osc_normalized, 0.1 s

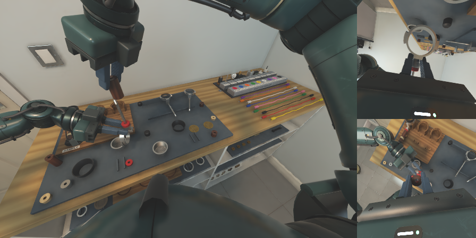R 383 104 333, 29 41 -87, 84 -54 3, 23. L 401 132 151, 0 -90 -43, 100 0 1, 20. Base. Camera 111 -12 457, 71 -10 -70, -14 -99 0

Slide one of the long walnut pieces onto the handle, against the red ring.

[0.031, 0.042, -0.005, 0.000, 0.000, 0.000, 1.00, 0.000, 0.000, 0.000, 0.000, 0.000, 0.000, 1.00, 0.000, 0.000, 0.000]
